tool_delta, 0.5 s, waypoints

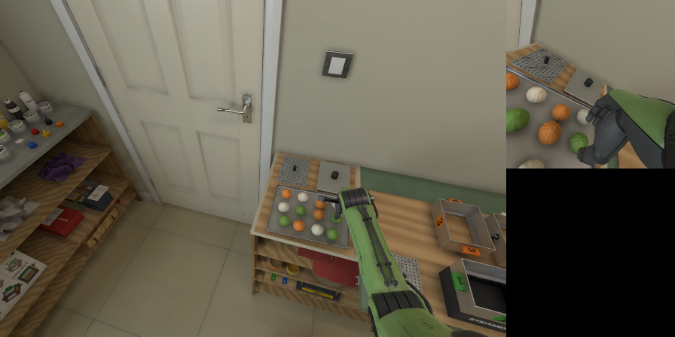R 302 742 477, 0 100 0, 43 0 90, 46, tips 15 16 125, 24 77 126, 6 78 125, -10 40 66. Base. Camera 821, 0 74 67, 100 0 0

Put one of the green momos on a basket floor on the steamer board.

R494502550500500497501t500500500m500500501r500500500
